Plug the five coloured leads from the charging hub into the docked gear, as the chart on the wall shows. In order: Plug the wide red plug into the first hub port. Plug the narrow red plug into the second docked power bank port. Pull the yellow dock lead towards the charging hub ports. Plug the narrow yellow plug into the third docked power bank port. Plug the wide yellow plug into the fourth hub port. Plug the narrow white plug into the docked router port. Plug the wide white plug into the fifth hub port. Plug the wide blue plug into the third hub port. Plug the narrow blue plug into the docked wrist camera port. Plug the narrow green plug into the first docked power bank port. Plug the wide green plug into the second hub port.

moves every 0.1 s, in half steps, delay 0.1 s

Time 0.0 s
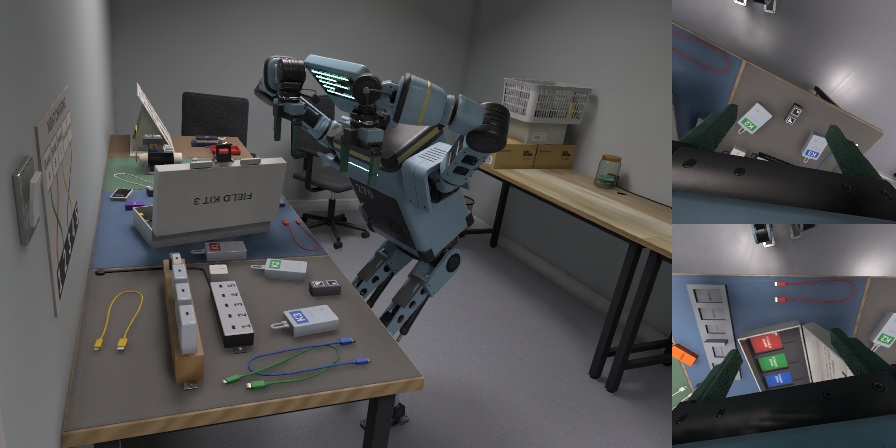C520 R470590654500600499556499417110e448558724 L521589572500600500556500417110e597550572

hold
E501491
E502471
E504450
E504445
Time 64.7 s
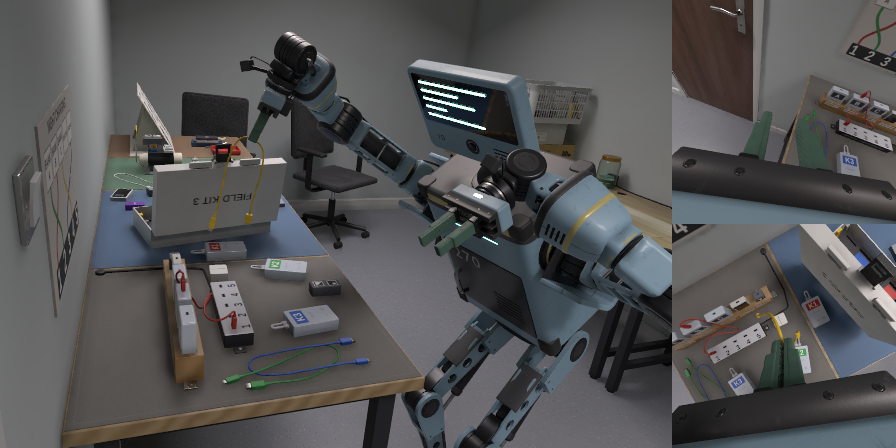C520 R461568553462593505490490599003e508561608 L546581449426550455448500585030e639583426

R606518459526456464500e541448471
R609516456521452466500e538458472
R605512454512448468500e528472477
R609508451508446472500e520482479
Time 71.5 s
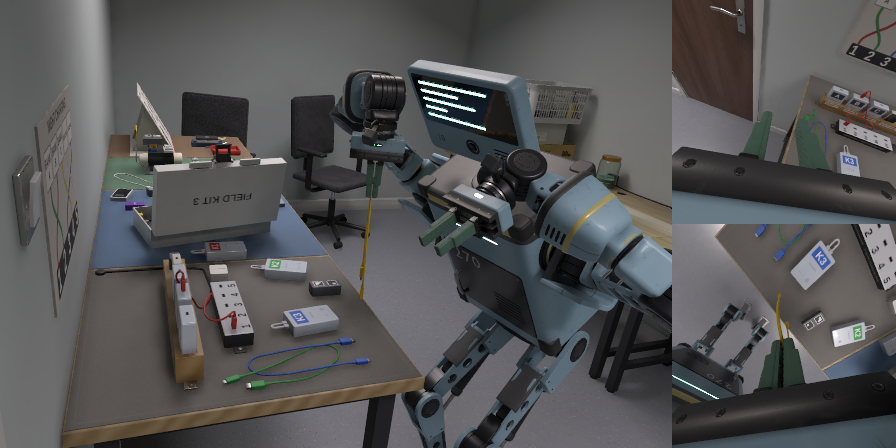C520 R528585524500600500400500507003e516552597 L546581449426550455448500585030e639583426

hold
hold
hold
R493500503500498500500
R485502505500496500500
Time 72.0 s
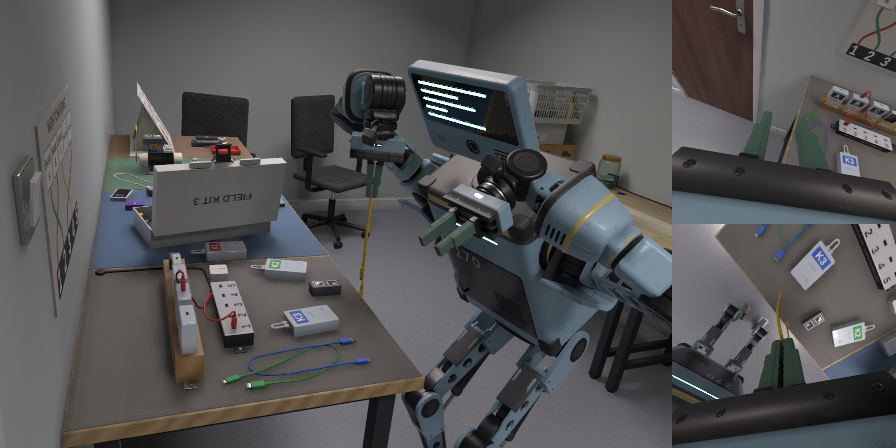C520 R528585524500600500400500507003e516552597 L546581449426550455448500585030e639583426

R475502506500494500500
R469502509500492500500
R461502511500490500500
R454504514502488501500
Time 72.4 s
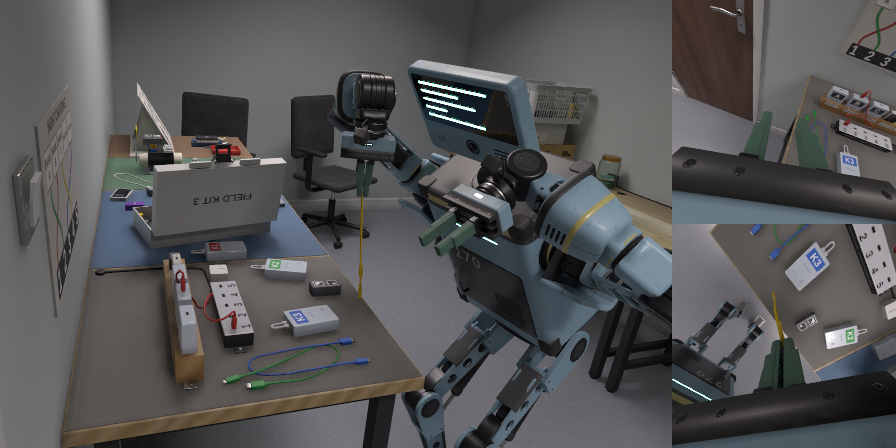C520 R522585526501600500400501502003e515554599 L546581449426550455448500585030e639583426

R444504515502486501500
R438504518500484500500
R436504520499484502500
R436506520499484502500
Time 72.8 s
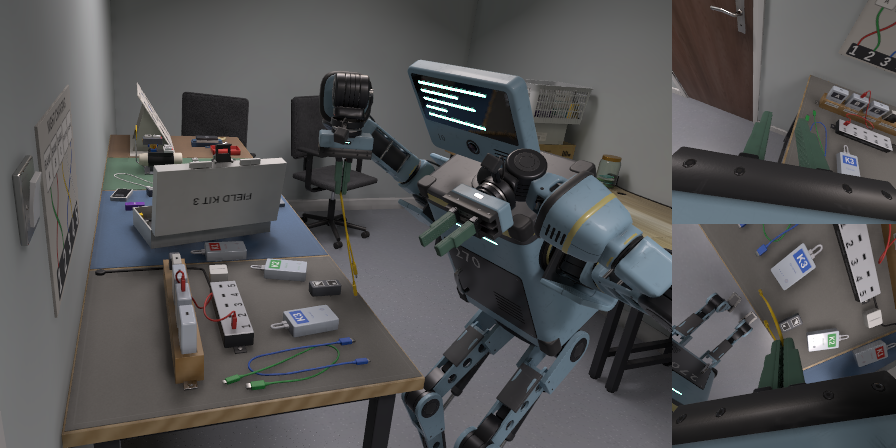C520 R509586529500600500400500491003e511557601 L546581449426550455448500585030e639583426

R443504517500486500500
R450504514500488500500
R458504512502490501500
R466502510502492501500
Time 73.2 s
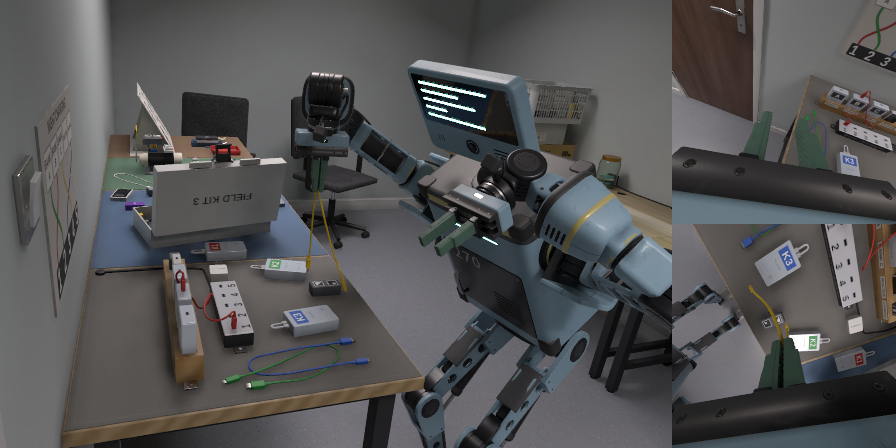C520 R497587533500600500402500480003e509561603 L546581449426550455448500585030e639583426

R475500506499494502500
R484504504500496500500
R492524502500496500500e495506509
R496548500e489514514
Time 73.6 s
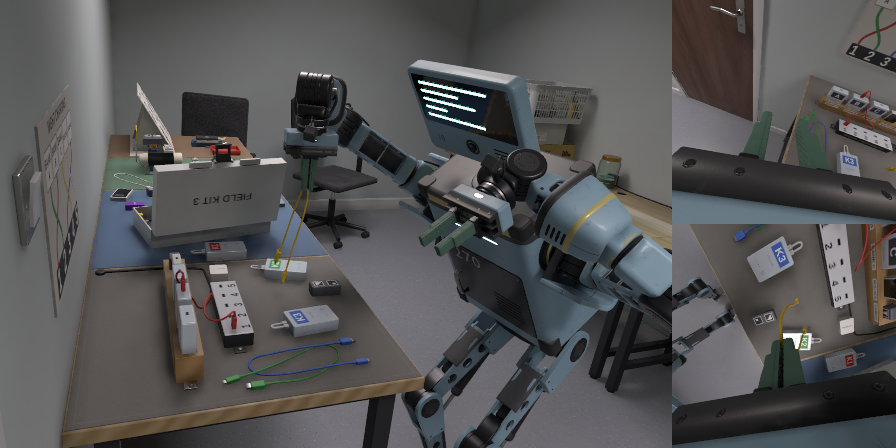C520 R492588534500600500403500476003e508562603 L546581449426550455448500585030e639583426

R493562500
R485568498
R475568494
R466568491
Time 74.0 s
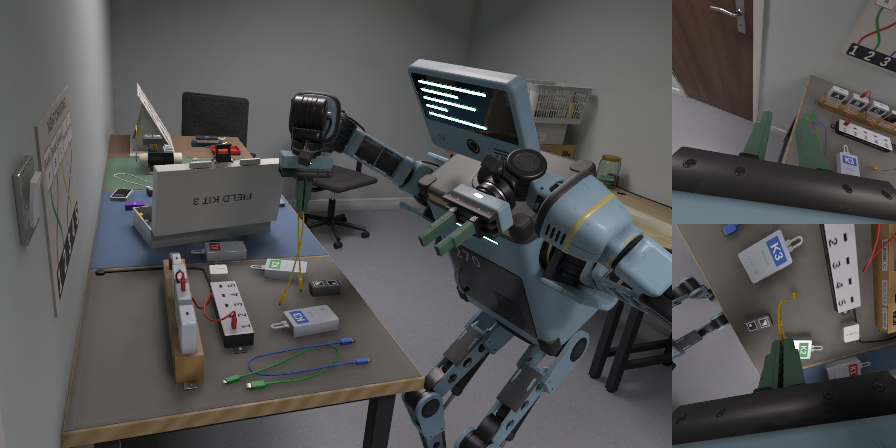C520 R490602534500600500403500476003e505567606 L546581449426550455448500585030e639583426

R455568489500500504500
R444572487498500508500
R437572485497500510500
R430570484497500512500
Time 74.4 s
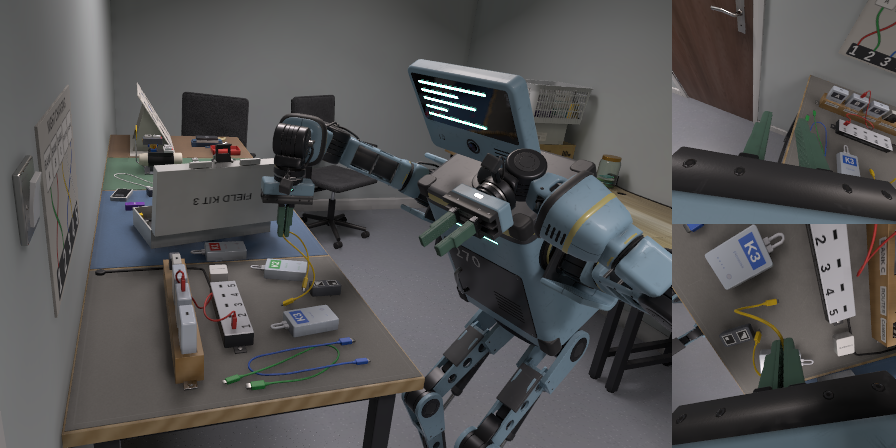C520 R479617531497600499403496476003e502575605 L546581449426550455448500585030e639583426

R427566482497500517500
R423564481496500519500e495528481
R420558482495500520500e496526479
R422548483494500522500e496524479
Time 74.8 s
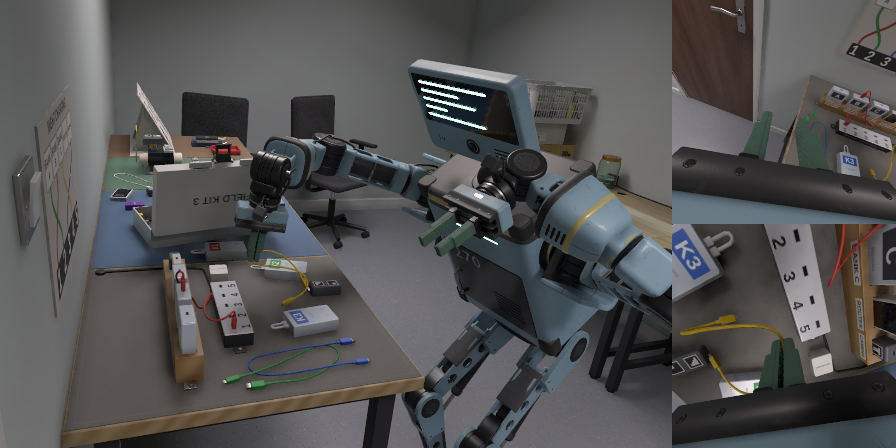C520 R463632527485599497404485476003e500582600 L546581449426550455448500585030e639583426

R426542483494500522500e497522477
R433534483494500522500
R441526485495500520500
R447520487497500517500
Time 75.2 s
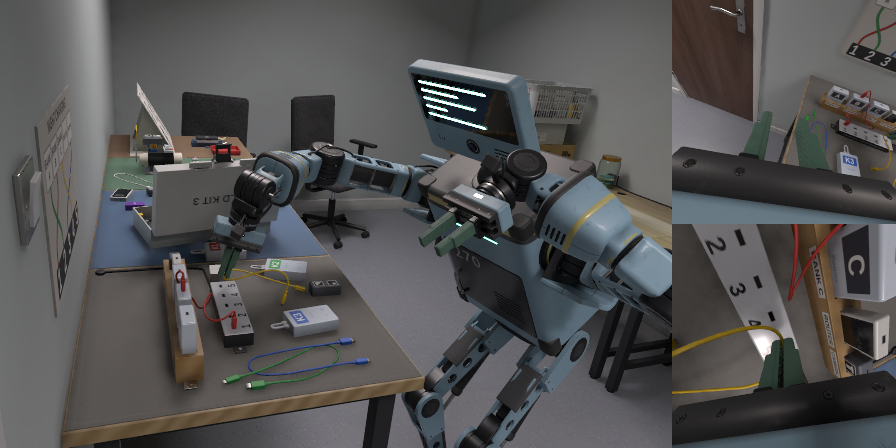C520 R447641523470595493408469477003e500587596 L546581449426550455448500585030e639583426

R458516489497500512500
R467510492498500511500
R483504497
R496500500
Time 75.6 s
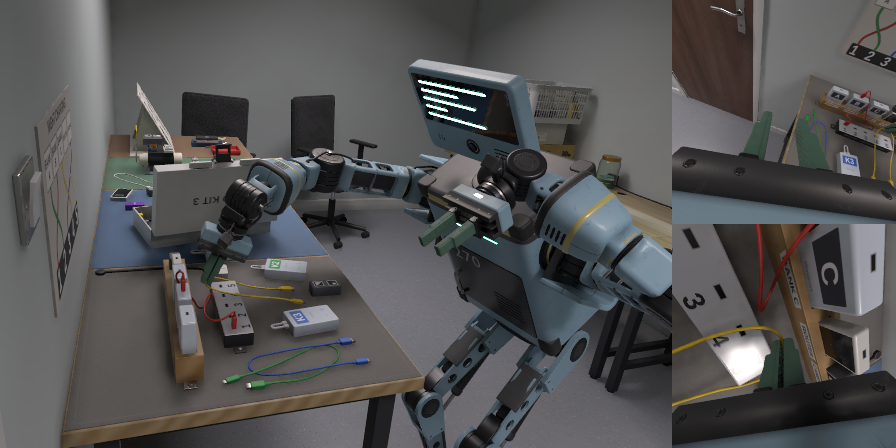C520 R439644521462592491411461478003e500591592 L546581449426550455448500585030e639583426

hold
hold
hold
R500500500500500500527
hold
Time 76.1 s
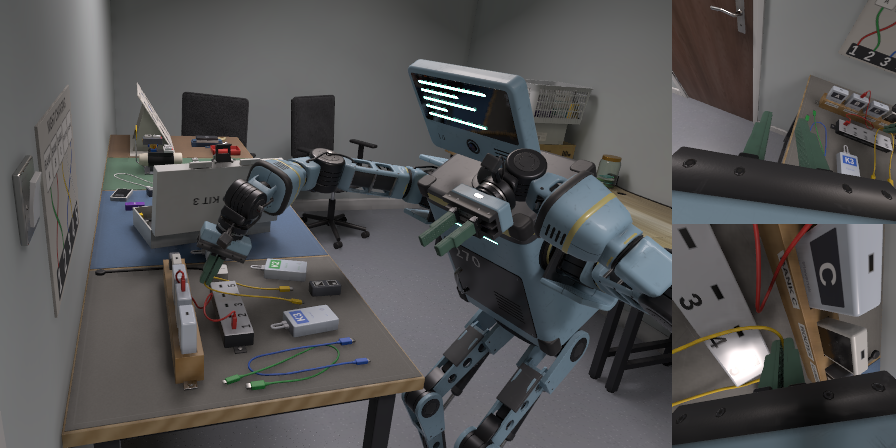C520 R439644521462592491411461478003e500591591 L546581449426550455448500585030e639583426

hold
hold
R502496501
R514464504
